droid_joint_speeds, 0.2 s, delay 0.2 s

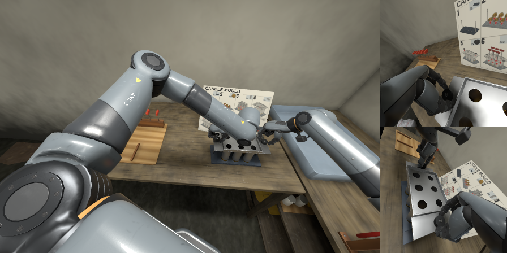R joints 53 44 -45 83 84 -65 -30, 655 -115 154, 0 -1 -100, 39 92 -1, 14, tips 17 25 124, 25 67 126, 6 44 75, -13 40 66. L joints 99 39 -107 103 85 -93 160, 555 105 154, 0 0 -100, -20 -98 0, 14, tips 16 -25 124, 25 -67 125, 6 -44 75, -13 -40 66. Torso joints 629. Base. Head 27 45. Camera 124 37 647, 63 32 -70, 46 -89 0

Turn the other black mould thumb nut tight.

[-0.36, -0.11, -0.02, 0.53, -1.87, -0.25, 2.69, 1.00, 0.006, 0.029, -0.009, 0.000, -0.029, -0.013, 0.000, 0.000, -0.005, 0.000, 0.000, -0.008, 0.12, 0.55, -0.43, 0.66, -1.22, 0.92, -1.19, 1.00, 0.003, -0.035, -0.010, -0.001, 0.029, -0.010, 0.000, 0.000, -0.008, 0.000, 0.000, -0.008, 0.001, 0.000, 0.000, 0.00, 0.00, 0.00]
